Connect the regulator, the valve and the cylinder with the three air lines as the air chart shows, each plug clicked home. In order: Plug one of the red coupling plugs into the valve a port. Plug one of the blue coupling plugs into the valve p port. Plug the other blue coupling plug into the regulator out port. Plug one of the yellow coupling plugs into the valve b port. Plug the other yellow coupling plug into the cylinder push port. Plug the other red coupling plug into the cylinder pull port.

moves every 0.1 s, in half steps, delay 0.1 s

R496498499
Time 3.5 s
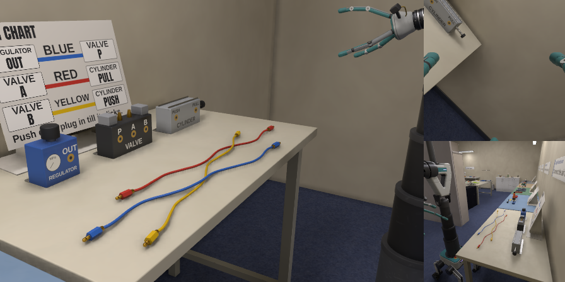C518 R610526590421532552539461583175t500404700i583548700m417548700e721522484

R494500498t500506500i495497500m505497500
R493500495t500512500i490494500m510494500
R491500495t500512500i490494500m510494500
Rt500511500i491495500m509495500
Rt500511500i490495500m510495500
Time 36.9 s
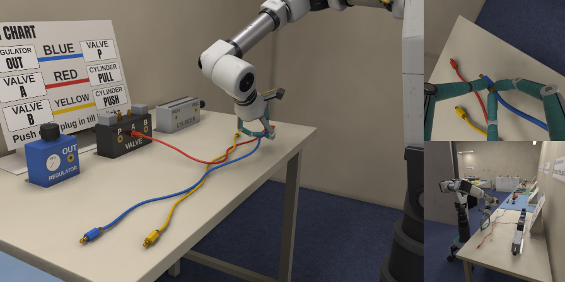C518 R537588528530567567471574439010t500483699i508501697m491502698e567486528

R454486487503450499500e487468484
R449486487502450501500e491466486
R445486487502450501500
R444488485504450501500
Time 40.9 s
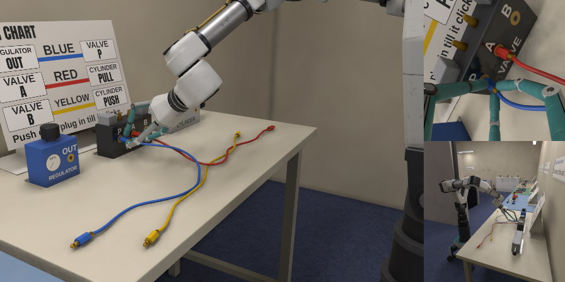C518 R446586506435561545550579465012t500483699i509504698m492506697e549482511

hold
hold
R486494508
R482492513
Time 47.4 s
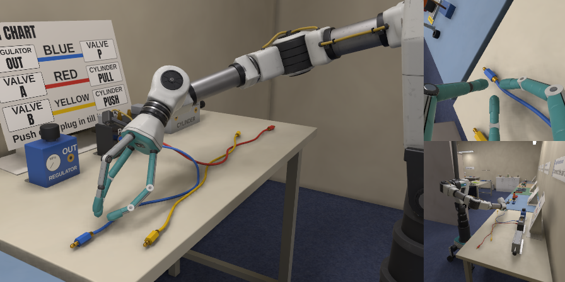C518 R450591413464564432530577557020t500483700i514508700m486508700e552529510

R479536460
R489528479
hold
hold
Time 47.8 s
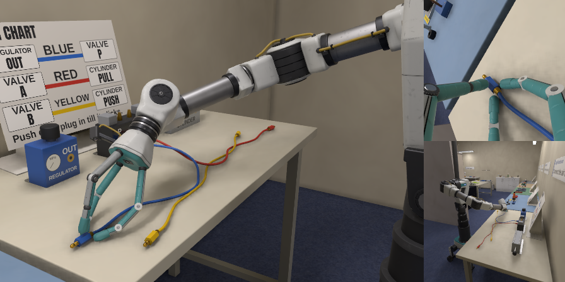C518 R447596406464564432530577557020t500483700i514507699m486507699e548533501

Rm500502500
hold
Ri501502501m500503500
Ri480490492m521490492
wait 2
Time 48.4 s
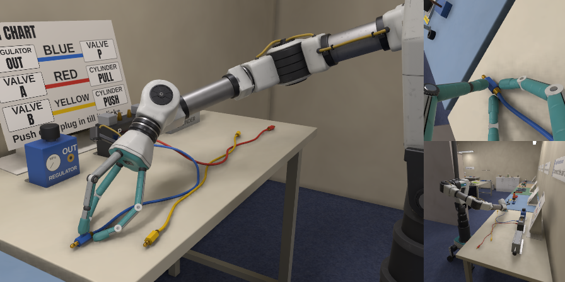C518 R447596406464564433530576557013t500483700i510505698m490505698e548533501

Ri484497494m515497494
Rt500502499i484498494m515499494
hold
Ri484498494
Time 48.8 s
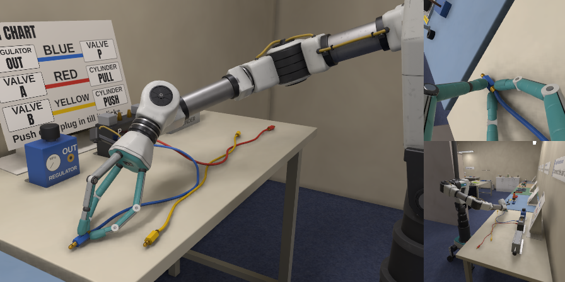C518 R447596406464564433530576557011t500482700i509501697m492501697e548533501

Rt500501500m515498495
hold
hold
R499476502
R499456508500502500500
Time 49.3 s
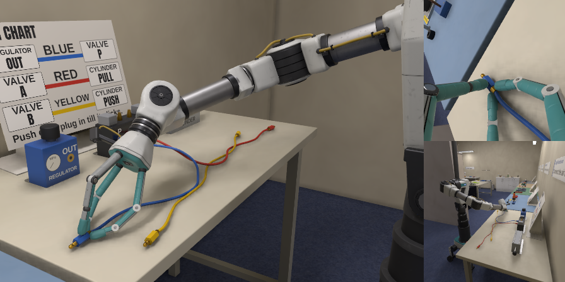C518 R447596406464564433530576557011t500482700i509502697m491502697e548533501

R498448516503512499500
R498458521504524495500e497428531
R499470519507534492500e488406525
R497478518510540491500
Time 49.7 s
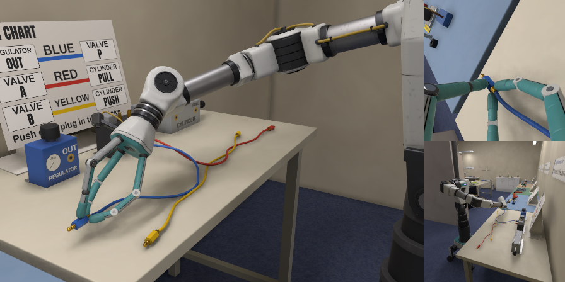C518 R446589410459566436536575555011t500482700i509502697m491502697e548526505

R499484519510544491500
R498486523510544491500
R497486525508544490500
R496488528508544490500
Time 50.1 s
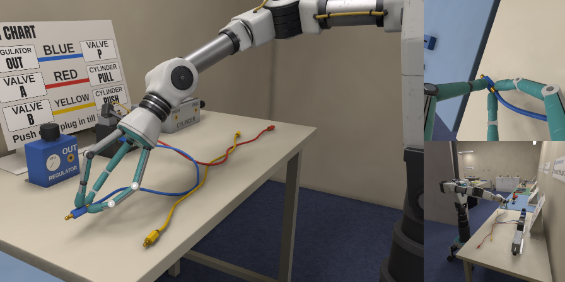C518 R444587415448571453554570547011t500483700i509502697m491502697e542499504

R495488530510546491500e468352415
R493490534510546491500e475366405
R493490534510546491500e479394404
R495492536507546494500e485424417
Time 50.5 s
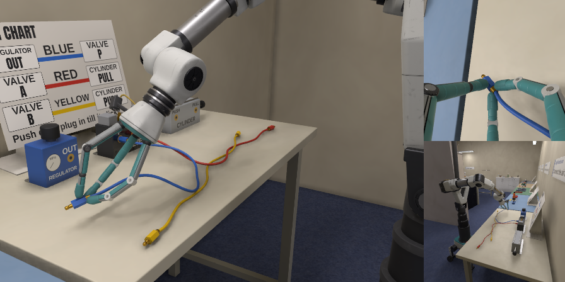C518 R443586421442575469566566536011t500483700i509502697m491502697e539480493

R495494536504548500500e489450434
R495496536502548505500e492476459
R493494534501548509500e494504487
R493496536500548511500e493526506
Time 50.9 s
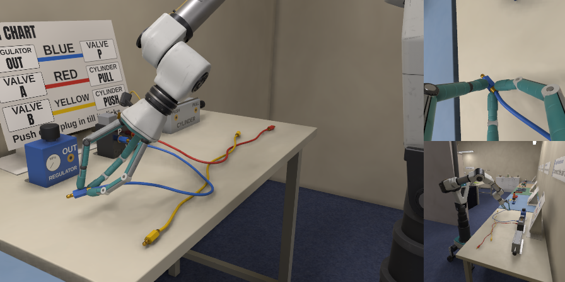C518 R442585428437576486574565519011t500483700i509502697m491502697e537469482

R492496538500546511500e496540522
R491496539502546511500e492550521
R492496538502546511500e492556521
R493498536502546511500e489562511
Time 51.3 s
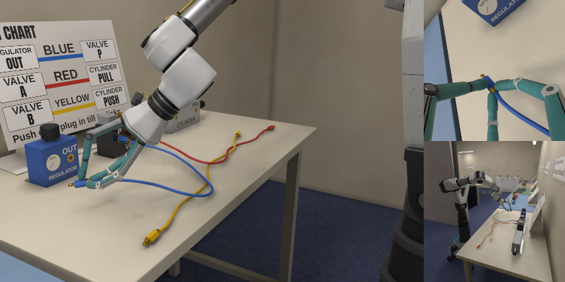C518 R440585436431572504572569500011t500483700i509502697m491502697e536474484

R493500536500546511500e490562509
R491500535500546511500e489566502
R490500537499546513500e489568500
R488502543502544511500e492566499
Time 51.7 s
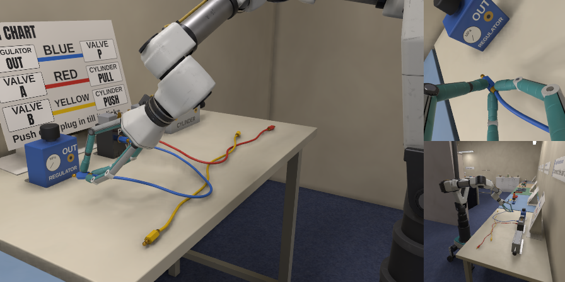C518 R438584445430567525564574479011t500483700i509502697m491502697e534486486

R481506568504534512500e498554510
R472510590506522513500e507534522
R470512594506512511500
R476510581505508510500
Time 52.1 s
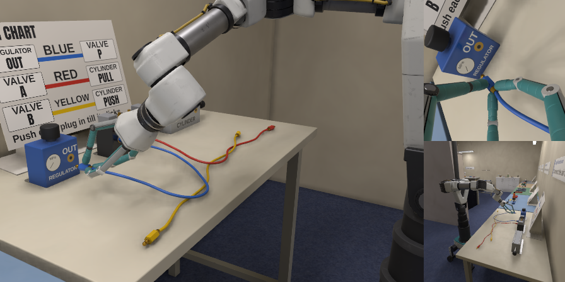C518 R434585456431563536555578471011t500483700i509502697m491502697e534493487

R484506547
hold
R498498506
hold
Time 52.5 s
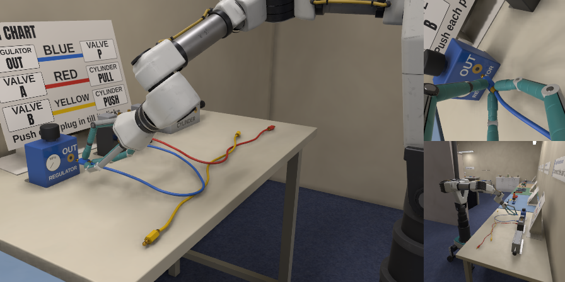C518 R431587465430560539552580471011t500483700i509502697m491502697e535495490

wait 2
R492498503501502503500
R484498509503502503500
R476498512503502503500
R475498514
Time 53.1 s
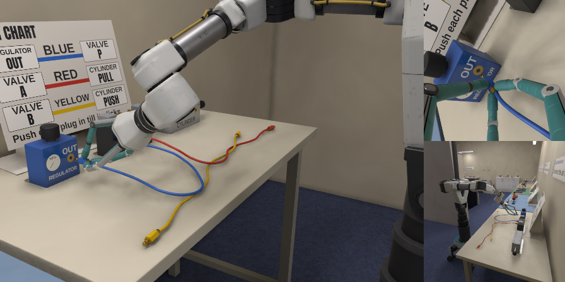C518 R430587466430559540551581471011t500483700i509502697m491502697e535496489

R479496511
R481494510
R482492508
R481490510
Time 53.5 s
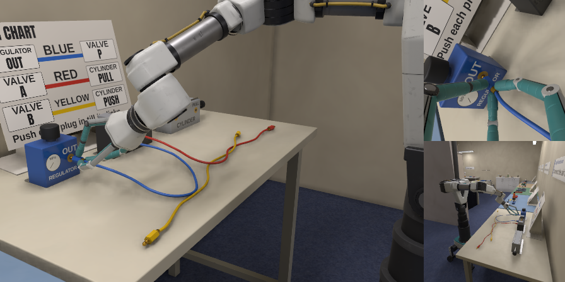C518 R426586468429558541550581471011t500483700i509502697m491502697e535497489

R483492511i484496494m515496495
hold
Ri485494494
Ri485493494m515494494
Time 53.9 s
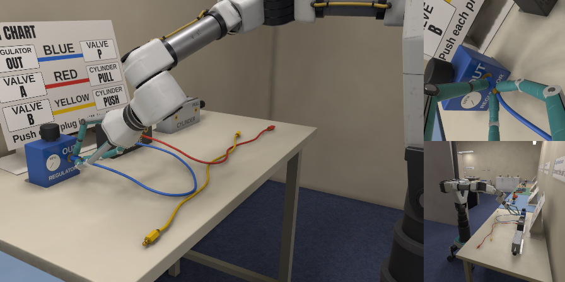C518 R425586469430558540551581471011t500483700i509505697m491505697e535497489

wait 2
R491496514
R487494518
R482492523
R478490524
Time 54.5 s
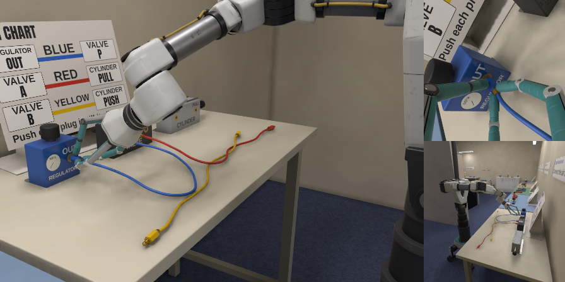C518 R425586469430559540551581471012t500483699i508505697m491505697e535497489

R476490523
R474490522
R476490523
R480494518
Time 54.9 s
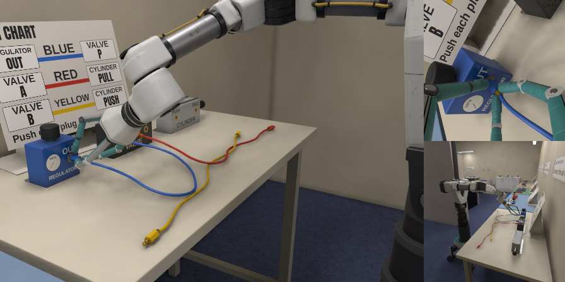C518 R423585470430559540551581471015t500483699i508508697m491509697e535497489

R495498509
R504504500
R510506495
R512504492
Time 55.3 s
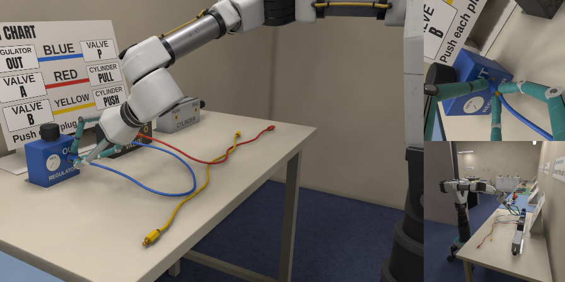C518 R423585470430559540551581471014t500483699i508507697m490508697e535497489

hold
R507496494
hold
hold
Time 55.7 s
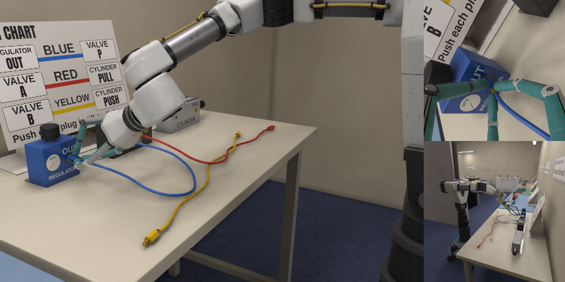C518 R424586470429558541550581471010t500483700i508502696m490503697e535497489

hold
Rt500497500i511510504m491509503
Ri513512504m490510503
R505496498i514512504m489511503
Ri504502501m496502501
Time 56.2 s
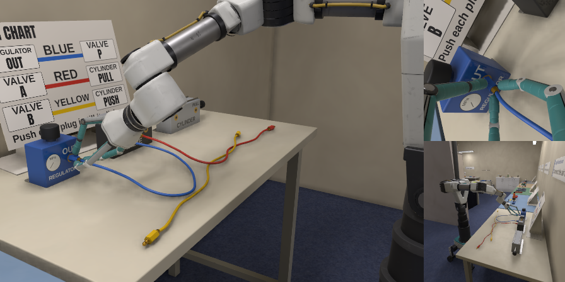C518 R425586469429558541550582471024t500481700i515509699m485509699e535497489

R508494495i498498499m501498500e500492500
R522484487i496497499m503497499e501480503
R540464473
R559444463
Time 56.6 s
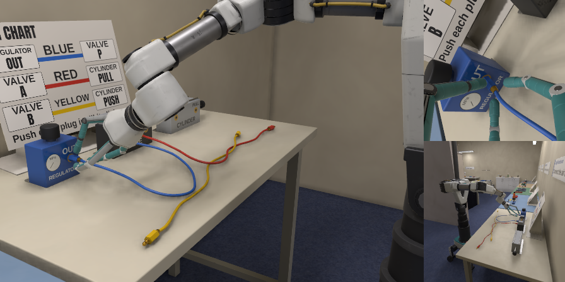C518 R426585469429558541550582471029t500480700i518511700m482511700e535496490

R563438458499494497500
R557450462498482493500
R546470469499470487500
R538484474498462482500
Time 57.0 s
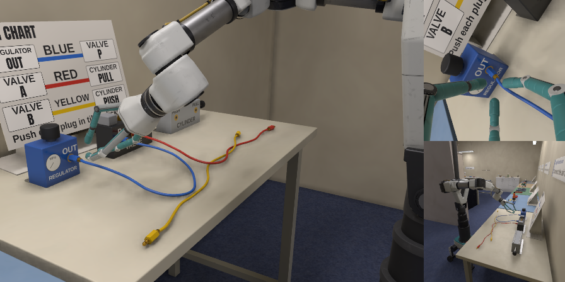C518 R435577462428559538552581473027t500480700i517510700m483510699e537487493

R535490475498458482500e533466547
R534494472496456481500e535468548
R534494472496456481500e535470543
R535496471496456481500e534476541
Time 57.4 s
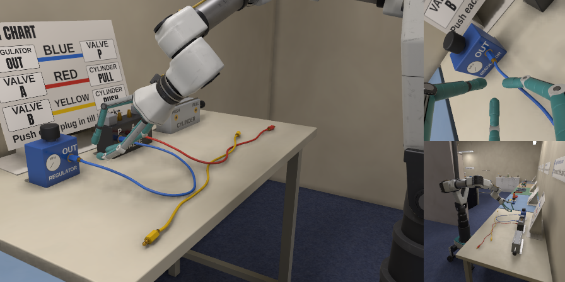C518 R441575457428566521565575485027t500480700i517510700m483510699e543481501

R536496467496456481500e531478537
R539498466496454481500e528480532
R536498467497454486500
R533498470498454495500
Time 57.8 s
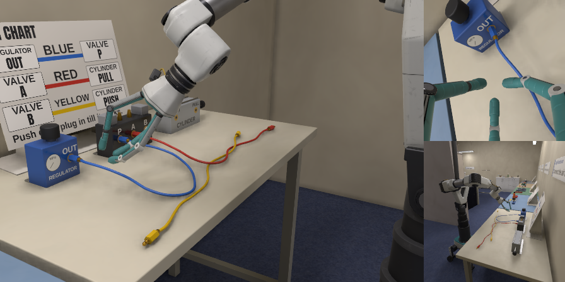C518 R448575451433574502574567502027t500480700i517510700m483510699e548477507

R532500472496452500500
R532500472497452503500
R532502474497452503500
R531502469497452503500
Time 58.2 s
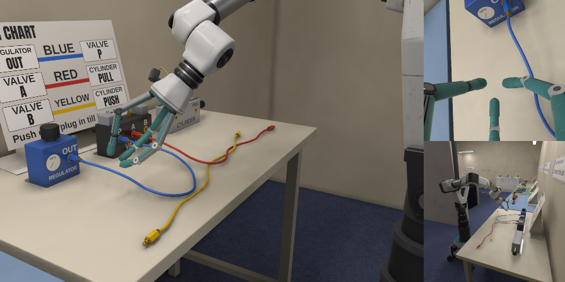C518 R453576445436575483572566521027t500480700i517510700m483510699e553476513

R531502469496452505500e529536541
R530500471496452505500e533564549
R529500470496452505500e540596558
R529502470496452505500e542622557
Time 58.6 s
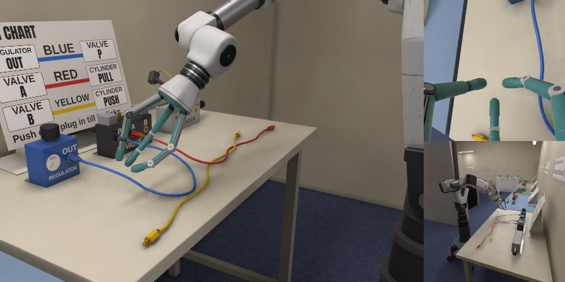C518 R459576439442573465563568538027t500480700i517510700m483510699e557480519

R528506472496452505500e540634547
R527506474494452504500e535632533
R525508473494450504500e527622519
R523510473495450507500e519610505
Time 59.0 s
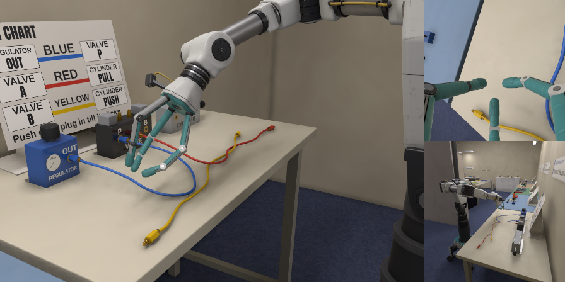C518 R464577434452572449549570552027t500480700i517510700m483510699e563499527

R533520464493452506500
R551536447491458507500
R559550437490464505500
R555554440490470505500
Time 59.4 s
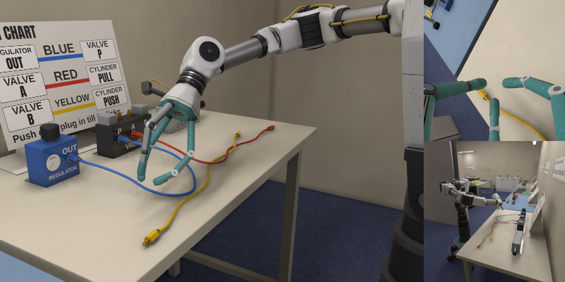C518 R470580428466568435532573560027t500480700i517510700m483510699e566515527

R539544455492478503500
R523526474
R509510488499494502500
hold
